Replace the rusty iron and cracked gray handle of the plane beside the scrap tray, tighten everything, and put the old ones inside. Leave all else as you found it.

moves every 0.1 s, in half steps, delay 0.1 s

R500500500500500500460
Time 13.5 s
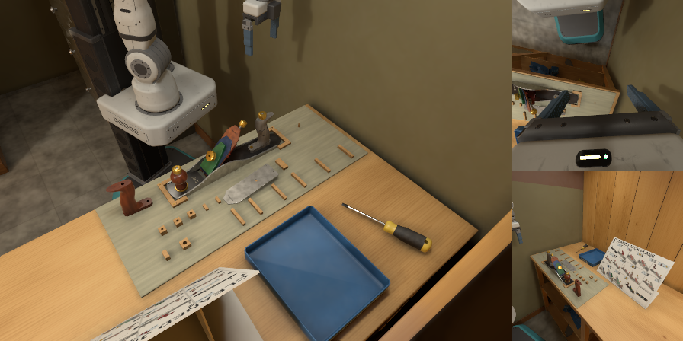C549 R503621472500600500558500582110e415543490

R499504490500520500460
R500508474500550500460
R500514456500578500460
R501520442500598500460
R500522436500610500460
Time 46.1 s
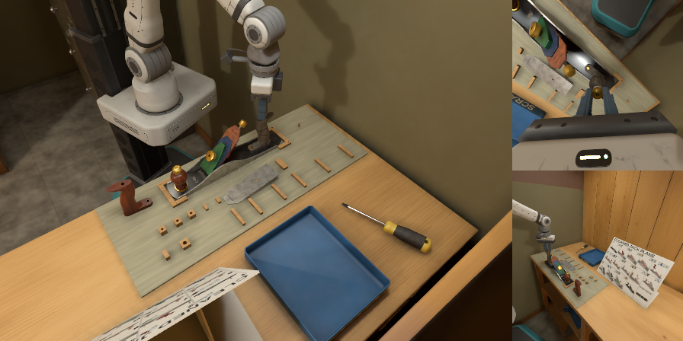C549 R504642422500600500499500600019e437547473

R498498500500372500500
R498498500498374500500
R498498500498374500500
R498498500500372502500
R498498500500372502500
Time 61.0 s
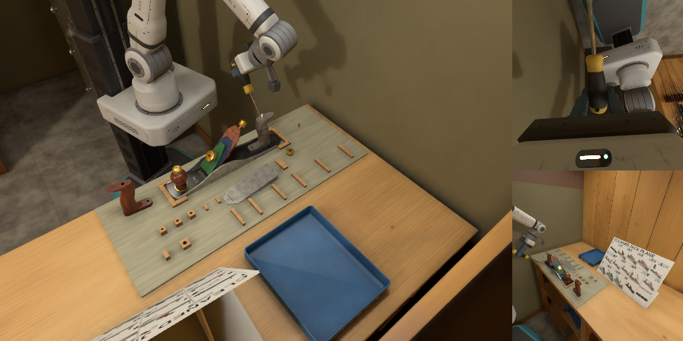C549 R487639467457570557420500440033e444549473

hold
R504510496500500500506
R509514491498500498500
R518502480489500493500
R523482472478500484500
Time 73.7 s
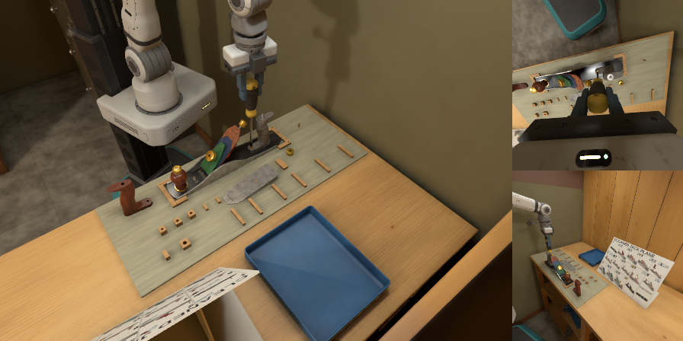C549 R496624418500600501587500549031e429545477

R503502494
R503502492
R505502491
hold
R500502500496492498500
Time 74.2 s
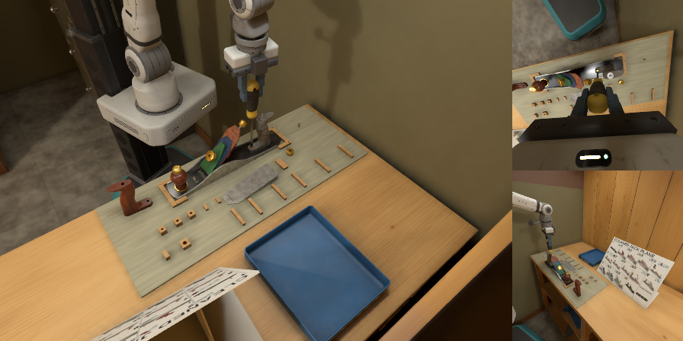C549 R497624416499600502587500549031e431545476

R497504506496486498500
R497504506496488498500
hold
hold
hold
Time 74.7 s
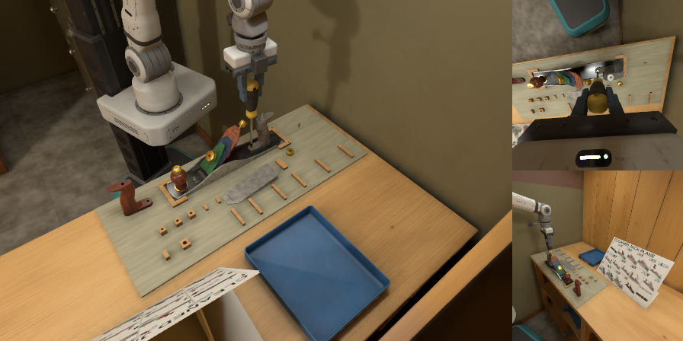C549 R497624417500600500584500555031e429545477

R500500498500450500500
R498502498500400500500
R498502498500376500500
R500502498500374500500
R500502498500372502500
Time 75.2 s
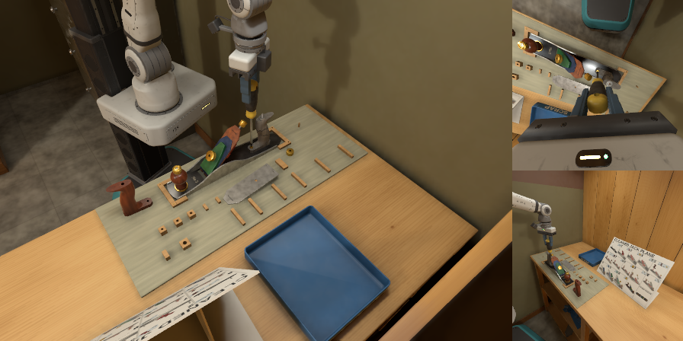C549 R496624417500600500532500595031e429545477

R500502498500372502500
R500502498500374500500
R500502498500374500500
R502502498500372500500
R502502498500372500500
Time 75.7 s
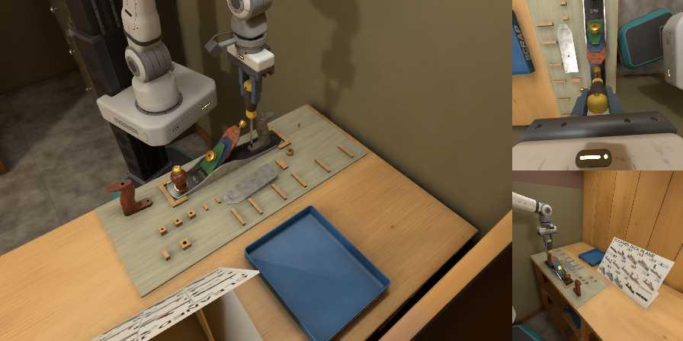C549 R496624416500600500429500570031e430545477

R502502500500372500500
R502502500500374500500
R504502502498372500500
R502500500500382500500
R502492500500430500500
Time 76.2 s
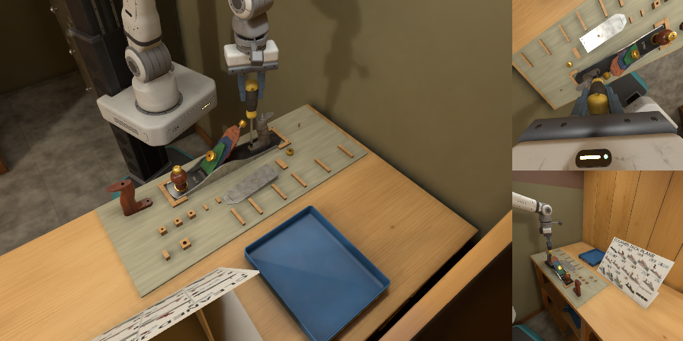C549 R497624416500600500406500466031e430545476

R500482500500490500500
R500482500498556500500
R498490500498600500500
R498498500500622500500
R498500502500626500500
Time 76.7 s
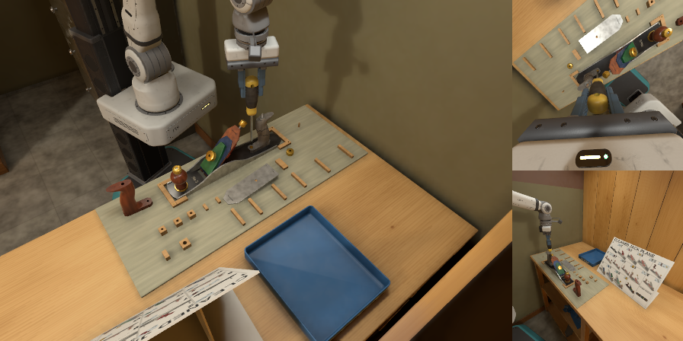C549 R497622416500600500400500493031e430545477

R498500502500628500500
R498500502500626500500
R498502500500626500500
R500502500500626500500
R500502502500628500500
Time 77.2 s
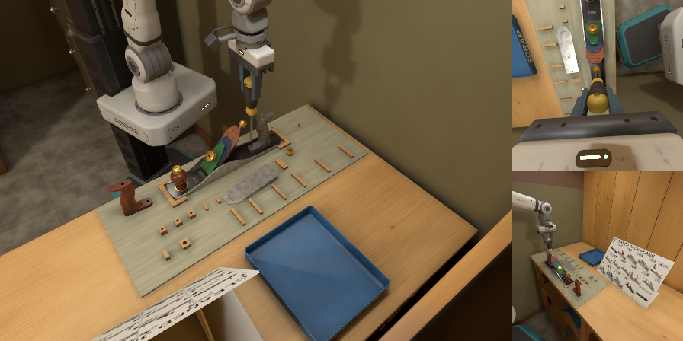C549 R496622416499600500450500587031e430545477

R500502502500628500500
R500502502500628500500
R502502500500626500500
R502502500500626500500
R500502500500618498500
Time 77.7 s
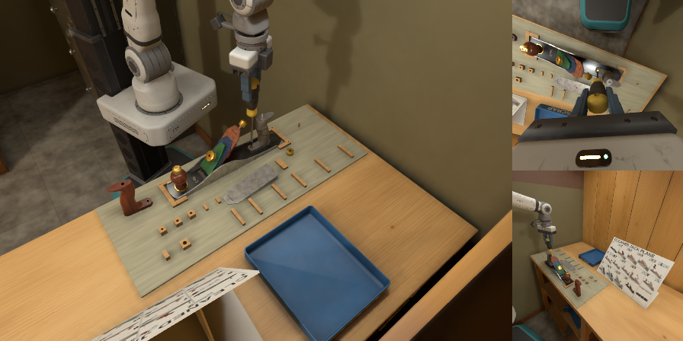C549 R497623417499600500556500583031e430545477

R500504500500578498500
R500506500500532500500
R500504502
R498502502500500500500
R496502504
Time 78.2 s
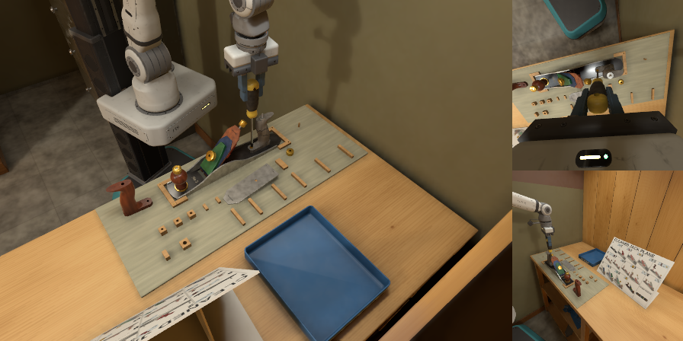C549 R497624417500600500587500549031e430545477

R497502506
R497502506
R497502506
R495502507
R497502506
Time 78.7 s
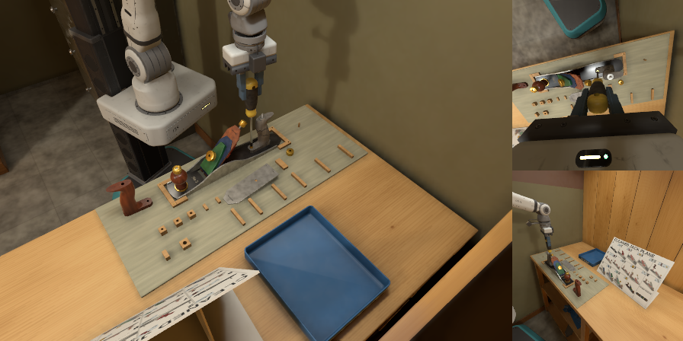C549 R496624418500600499587500549031e429545478

R500502500502492502500
R503504494504486504500
R503504494504488504500
hold
hold
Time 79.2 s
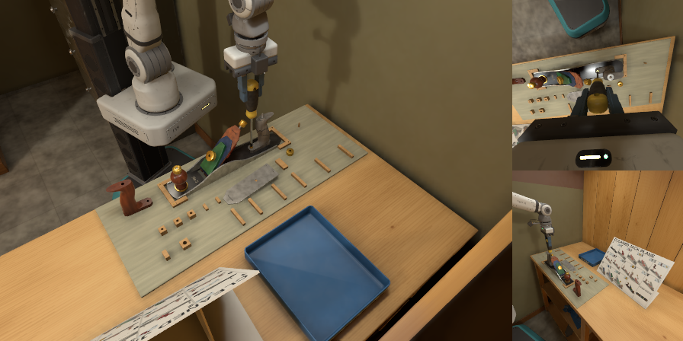C549 R497624417499600500584500555031e430545477

R498500500500450500500
R498502498500400500500
R498502498500374500500
R500502498500374500500
R500502498500374500500
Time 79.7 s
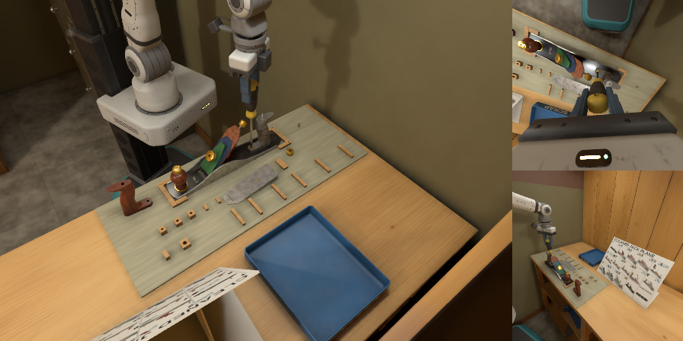C549 R496624417500600500532500595031e429545477

R500502498500374500500
R500502498500372500500
R502502498500372500500
R502502498500372502500
R502502498500372500500
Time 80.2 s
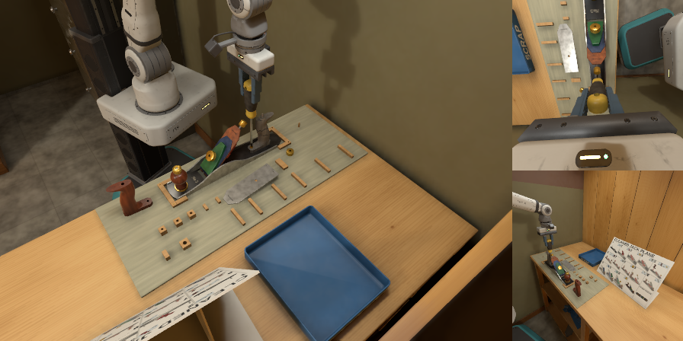C549 R496624416500600500429500570031e430545477

R502502500500372500500
R502502500500374500500
R504502500498374502500
R504500500500382502500
R502492500500430500500
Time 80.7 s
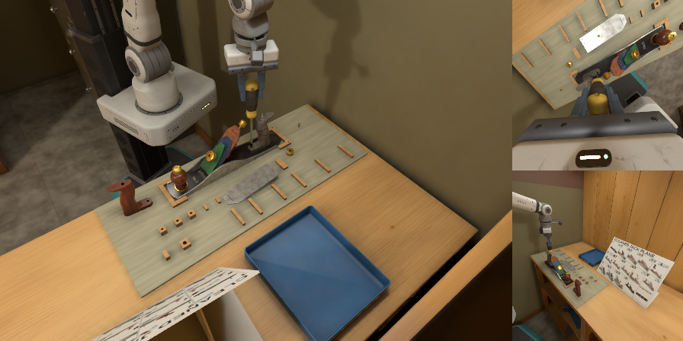C549 R497624416500600500406500467031e430545476

R500482500500490500500
R498482500498556500500
R498490500498600500500
R498498500500622500500
R498500500500626500500
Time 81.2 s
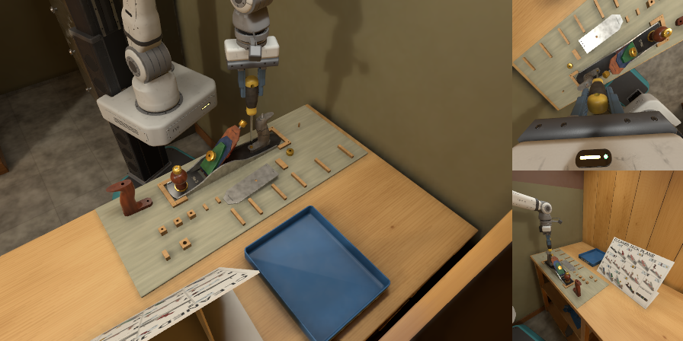C549 R497622416499600500400499493031e430545477

R498500500500626500500
R498502502500626500500
R498500502500628500500
R500502502500628500500
R500502502500628500500
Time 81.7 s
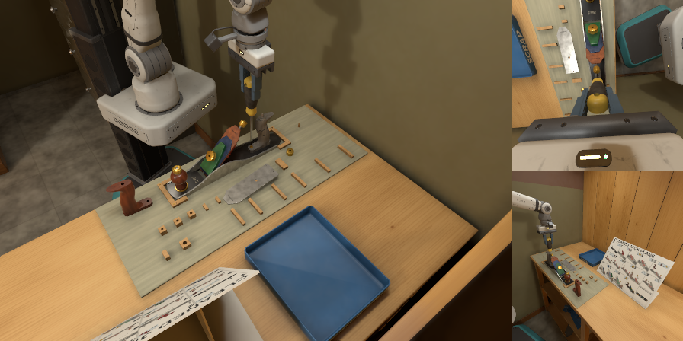C549 R497622416499600500450499587031e430545477

R500502502500626500500
R500500502500626500500
R502502500500628500500
R502504500500628500500
R500504500500618500500
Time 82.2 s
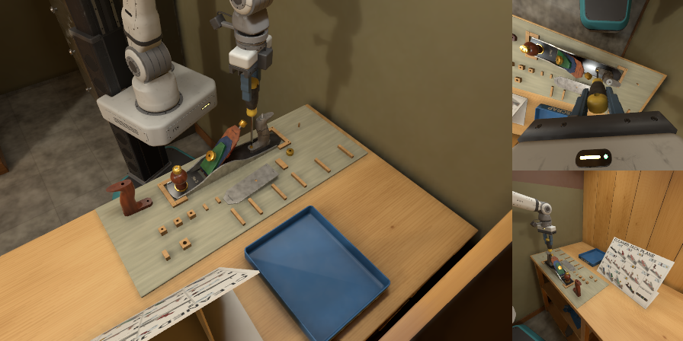C549 R497623417499600500557500582031e430545477

R500504500500576500500
R500506500500532500500
R498504502
R498502504
R497502506500500500500
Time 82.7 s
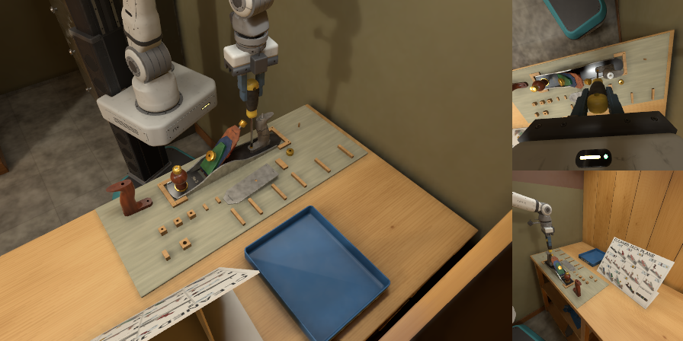C549 R497624417500600500587500549031e430545477

R497502506
R497502506
R497502506
R497502506
R497502506502498502500
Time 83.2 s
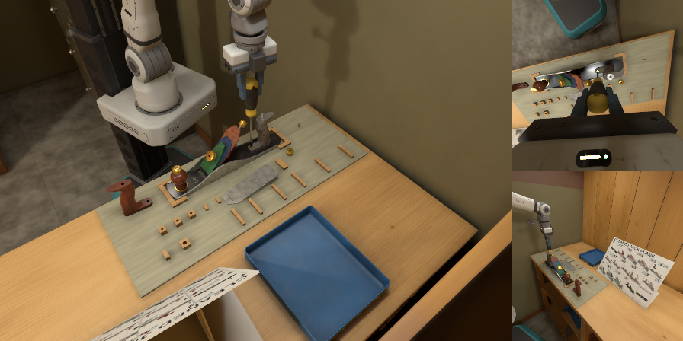C549 R496624418500600499587500549031e429545478

R498502500502492502500
R501502494504486502500
R503504494504488502500
hold
hold
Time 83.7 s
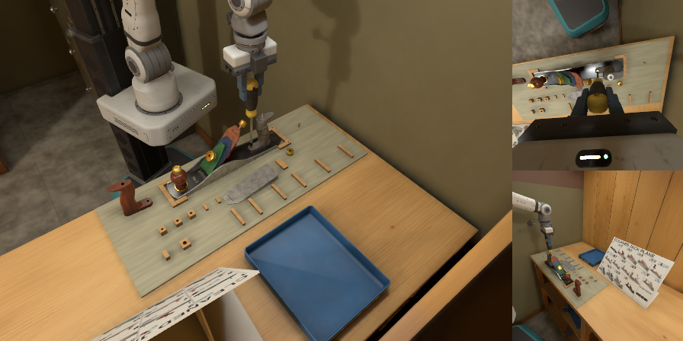C549 R497624417500600500584500554031e429545477

hold
hold
hold
R498500498500450500500
R498502498500400500500
R498502498500374500500
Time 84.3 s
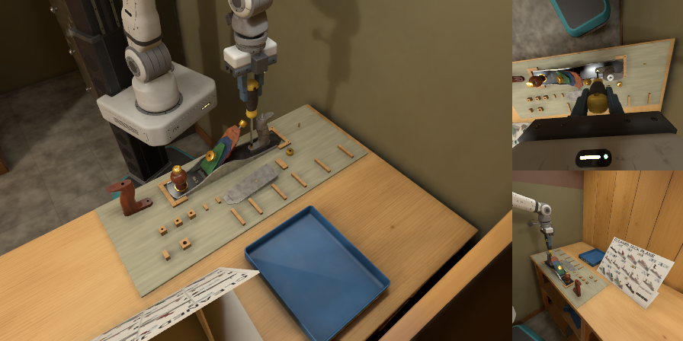C549 R497624417500600500577500564031e430545477

R500502498500374500500
R500502496500372500500
R500502496500372500500
R502502498498372500500
R502502498498374500500
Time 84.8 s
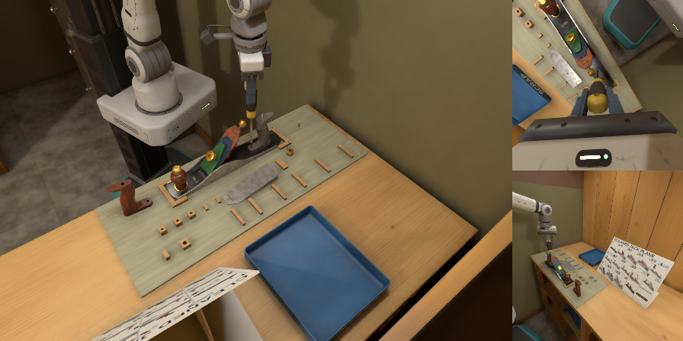C549 R496624416500600501476499597031e430545477

R502502498498374500500
R502502498500372500500
R504502498500372500500
R504502500500372500500
R504502500500372500500
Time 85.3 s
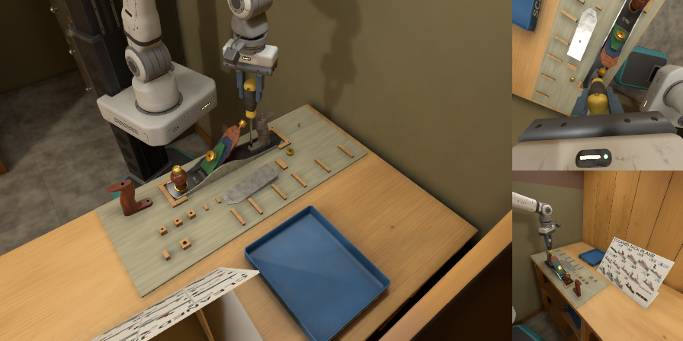C549 R497624416500600501402500521031e430545476

R502500502500382500500
R502492500500430500500
R500482500500490500500
R498482500500556500500
R498490500498602500500
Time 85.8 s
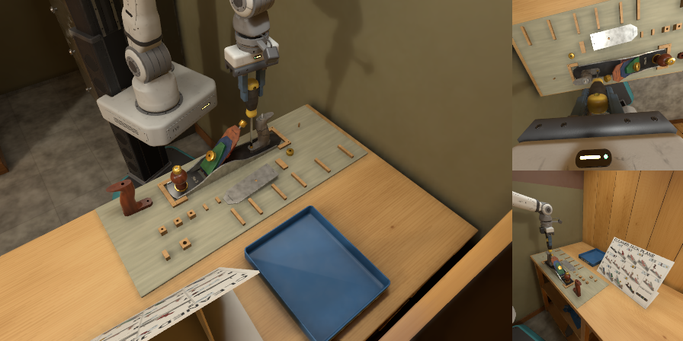C549 R497623416499600501413500451031e430545476

R498498498500622500500
R498500500500626500500
R496502500500626500500
R496500502500626500500
R496500502500628500500
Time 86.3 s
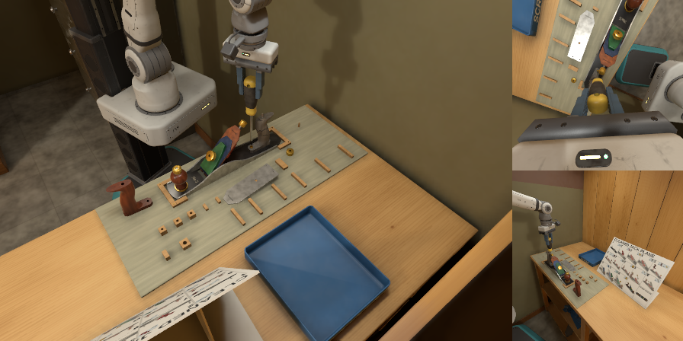C549 R496622416500600500412500547031e430545477

R496500502500628500500
R498502504500626500500
R500502504500626500500
R500502504500628500500
R500502504500628500500
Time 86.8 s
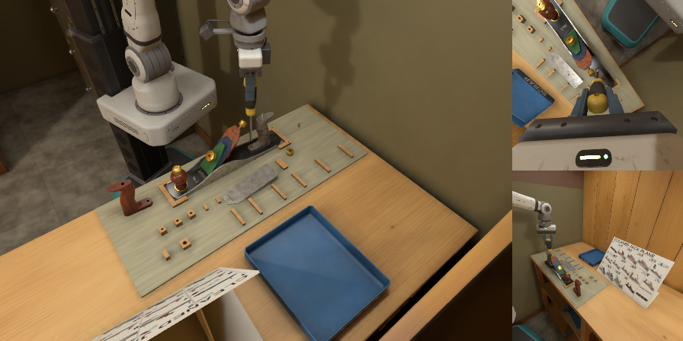C549 R496622417500600500504500600031e429545477

R500502504500628500500
R502502504500618500500
R502506504500576500500
R502506502500532500500
R500504498
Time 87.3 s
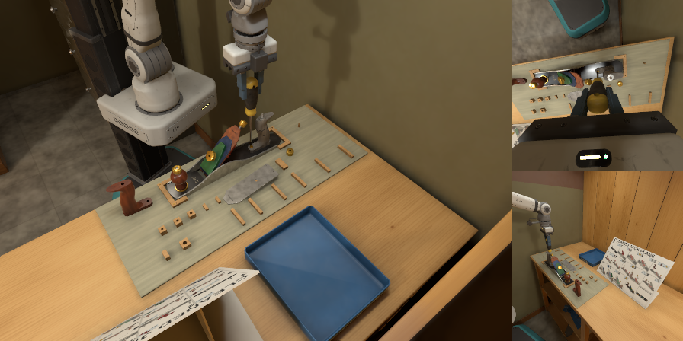C549 R496623418499600500586501551031e429545477

R502502496
R501502494
R503502494
R503502494
R503502494
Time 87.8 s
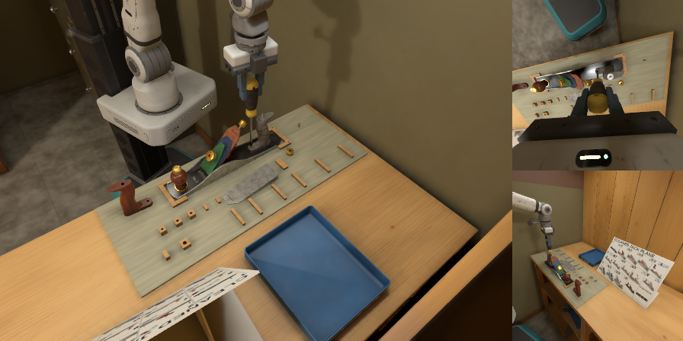C549 R497624417499600501587500549031e430545476

R503502492
R503502492
R500502500498492498500
R497504506496486498500
R497504506496488498500
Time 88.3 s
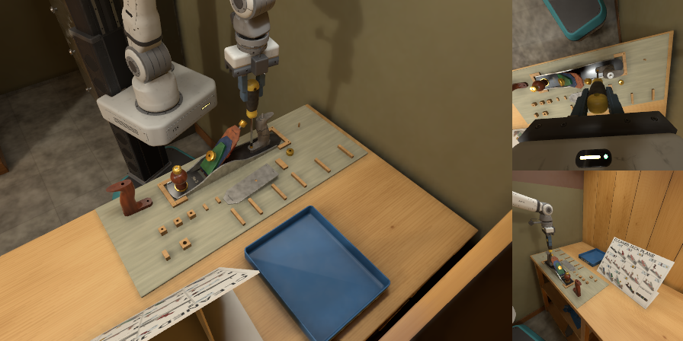C549 R497624416499600502587500550031e431545476

hold
R500500500
hold
R500500500500490500500
R500500500500450500500
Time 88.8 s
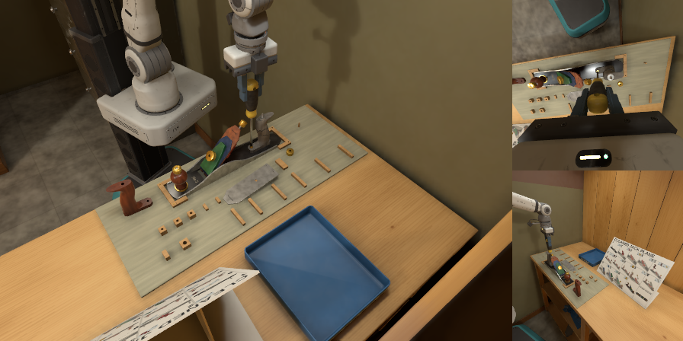C549 R497624417499600500584501554031e430545477

R500502498500404500500
R498502498500378500500
R500502496502374500500
R500502498500374500500
R500502498500374500500
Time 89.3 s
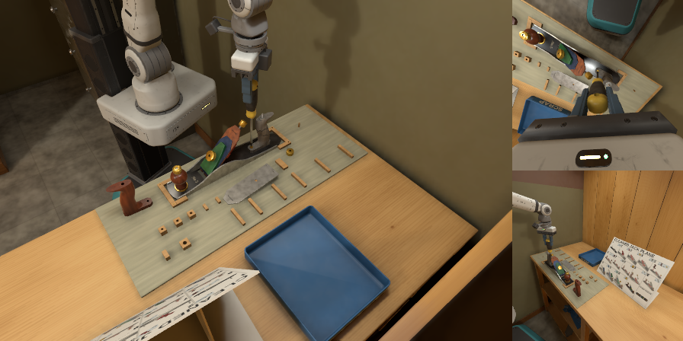C549 R496624417500600500521500598031e430545477

R500502498500372500500
R502502498500372500500
R502502500500372500500
R502502500500372500500
R502502500500374500500
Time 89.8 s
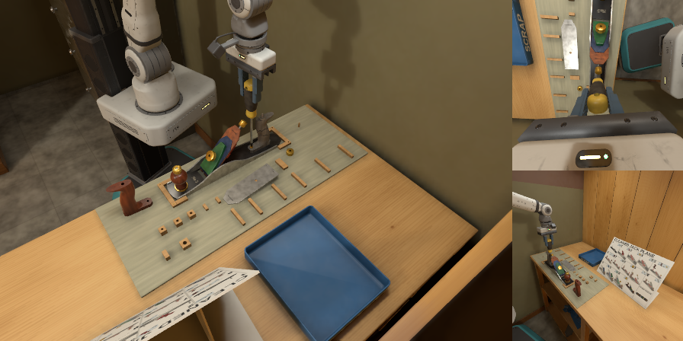C549 R497624416500600500421500561031e430545477

R502502500500374500500
R502502500500372500500
R502500500500382502500
R502492500500430500500
R500482500498490500500
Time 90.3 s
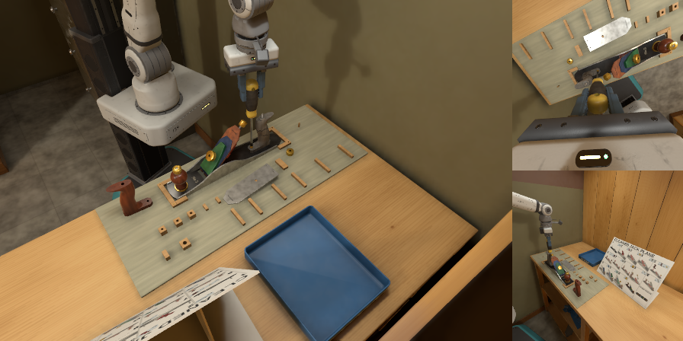C549 R497624416500600501409500458031e430545476

R498482500498556500500
R498490500500600500500
R498498500500622500500
R498500500500626500500
R498500502500628500500
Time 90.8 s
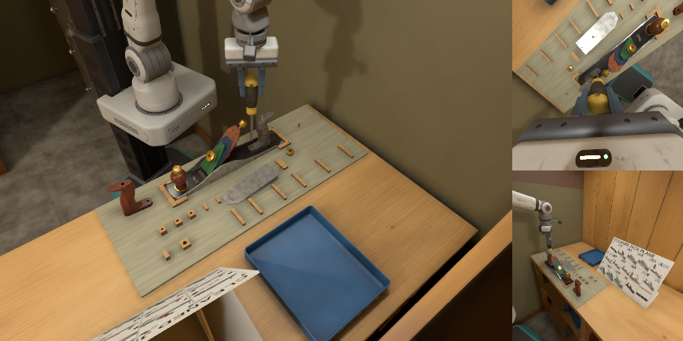C549 R497621416500600500400500504031e430545477

R498500502500628500500
R498502502500626500500
R500502502500626500500
R502502502500626500500
R502502500500628500500
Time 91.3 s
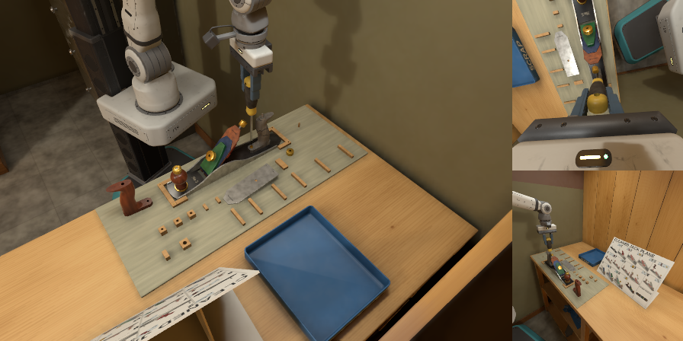C549 R496622417499600500460500592031e429545477

R500502500500628500500
R500502500500628500500
R500502500500626500500
R500504500500618500500
R500506500500578498500
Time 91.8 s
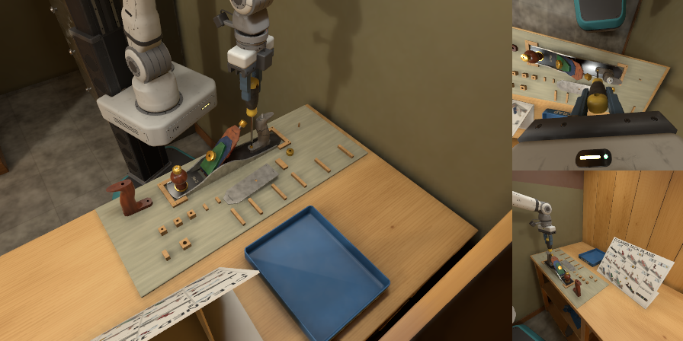C549 R497623417499600500565500576031e430545477

R500506500
R498502502500506500500
R498502504
R497502506
R497502506
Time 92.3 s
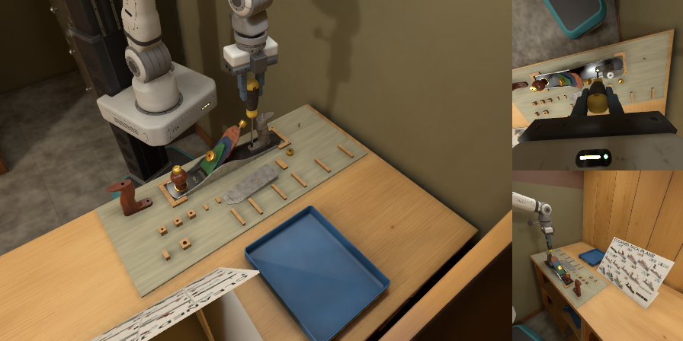C549 R497623417500600500587500549031e429545477

R497502506
R497502506
R497502506
R497502506502498502500
R500502500504492502500
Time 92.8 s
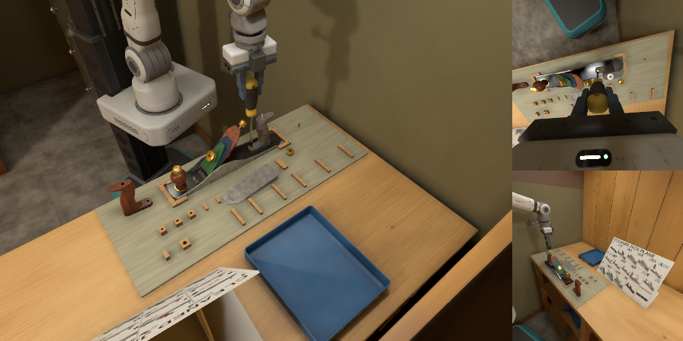C549 R496624418500600499587500549031e428545478

R501502494504486502500
R503504494504488502500
hold
hold
hold
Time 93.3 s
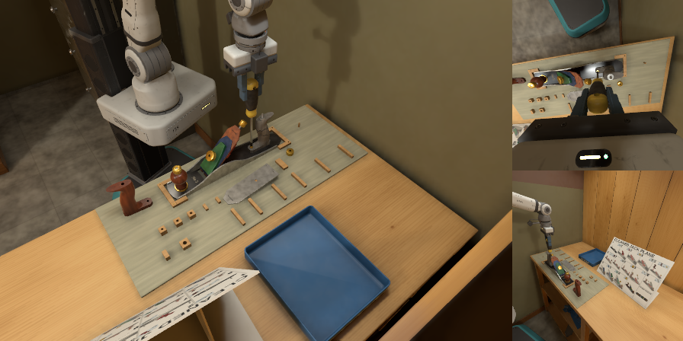C549 R497624417500600500584500555031e430545477

R498500500500450500500
R498498498500400500500
R498498498500374500500
R500498498500374500500
R500498498500374500500
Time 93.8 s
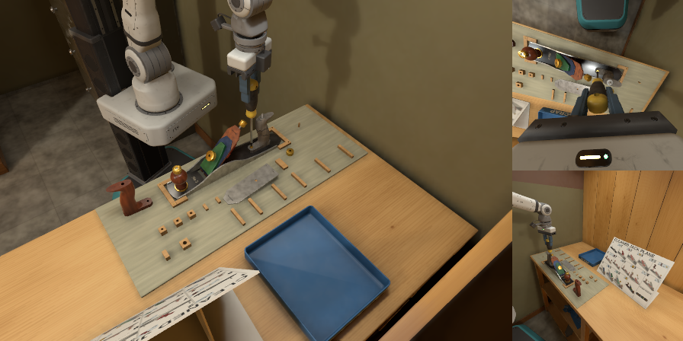C549 R496624417500600500542500591031e429545477

R500498498500374500500
R500498498500374500500
R502498498498372500500
R502498498498372500500
R502498498500372500500
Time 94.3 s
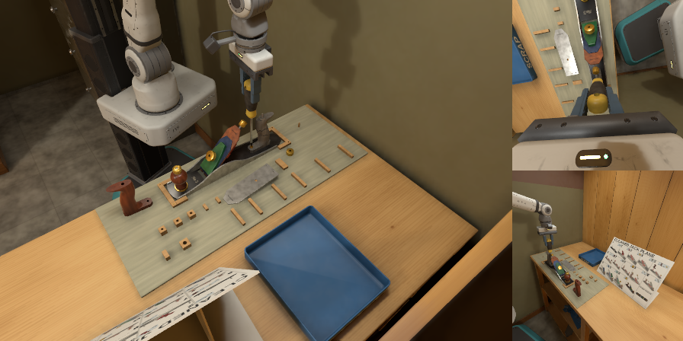C549 R496624416500600500437499578031e430545477

R502498498500374500500
R502498500500374500500
R502498502498372500500
R502496502500382500500
R500490500500430500500
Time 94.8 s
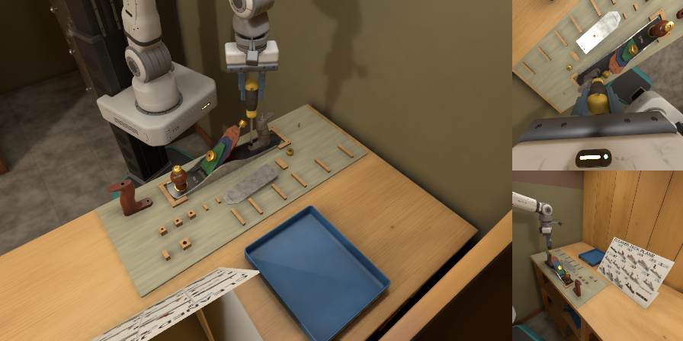C549 R497624416499600500403499477031e430545476

R500484498500490500500
R498484500500556498500
R498492500500600500500
R498498500500622500500
R498500500500626500500
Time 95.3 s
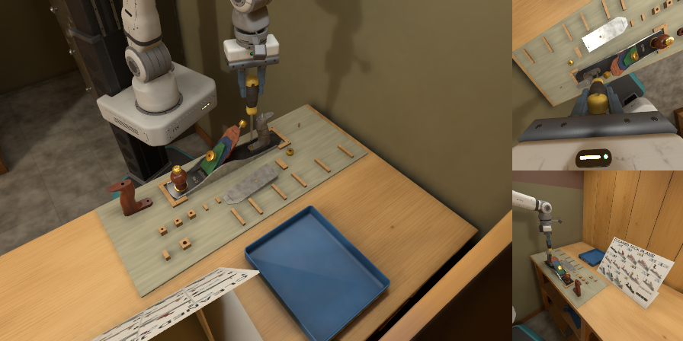C549 R497621416500600500402500483031e430545477

R498500502500626500500
R498502502500626500500
R500502502500626500500
R498502502500628500500
R498500502500628500500
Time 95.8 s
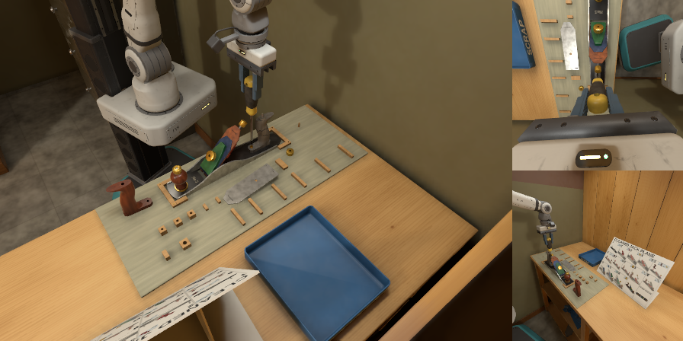C549 R497622416500600500441500581031e430545477

R500502502500628500500
R502502500500626500500
R502502500500626500500
R500502500500628500500
R500504500500620500500
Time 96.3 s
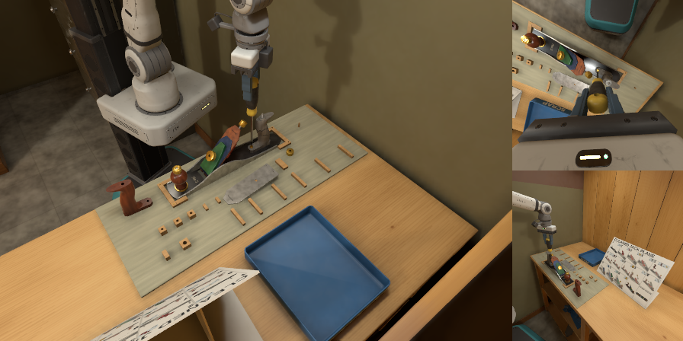C549 R497622417499600500547500588031e430545477

R500504500500578500500
R500504500
R498502502
R498500504500500498500
R498500504
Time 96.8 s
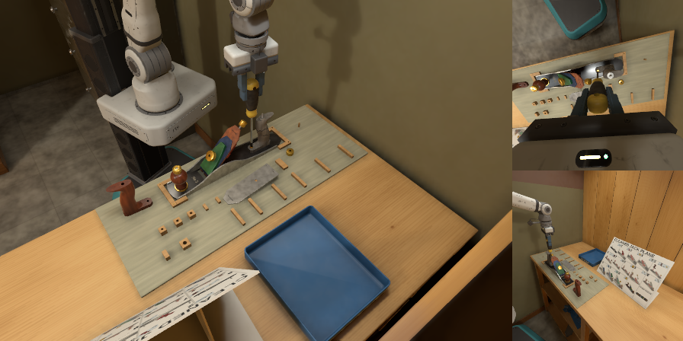C549 R497623417499600500587501549031e430545477

R499500506
R496500504
R495500507
R495498507
hold
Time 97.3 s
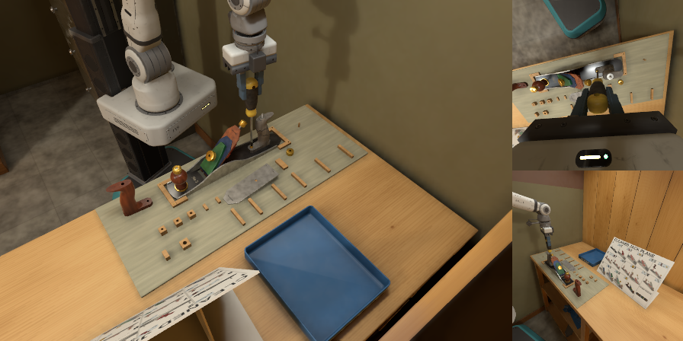C549 R496623418501600499587500549031e428545478

R500500500504494504500
R503502494504486504500
hold
hold
hold
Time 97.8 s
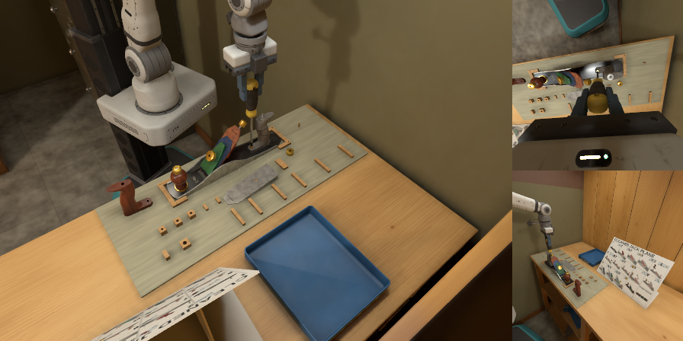C549 R497624417500600500584500554031e429545477

hold
R500500500500450500500
R498500498500400500500
R498502498500374500500
R500502498500372500500
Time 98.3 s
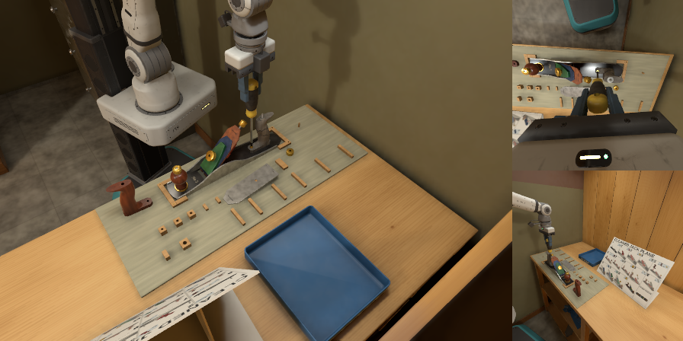C549 R496624417500600500562500579031e429545477

R500500498500372502500
R500502498500374502500
R500502498500374500500
R500500498500372500500
R502500498500372500500
